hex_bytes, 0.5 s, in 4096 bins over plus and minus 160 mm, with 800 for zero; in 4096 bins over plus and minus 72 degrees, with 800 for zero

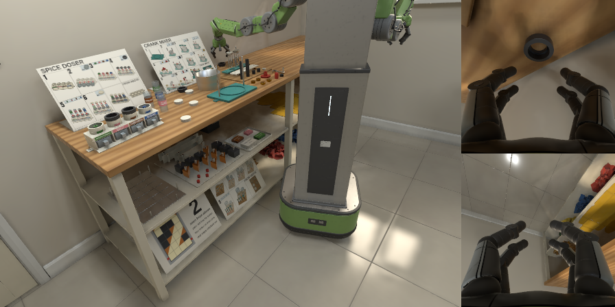R 942 351 1662, 8 97 24, -95 0 30, 38, tips 19 -27 147, 18 27 146, -18 27 147, -18 -26 147. L -109 400 2008, -2 82 57, -100 1 -5, 70, tips 18 43 147, 18 -43 147, -18 -43 147, -18 43 147. Base. Camera 1333, -5 53 85, 100 9 0

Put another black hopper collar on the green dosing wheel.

800800800800800800B2C80080080080080080080080080080080080084D7FF86F800800800711800800800800800800800800800800800800800800800
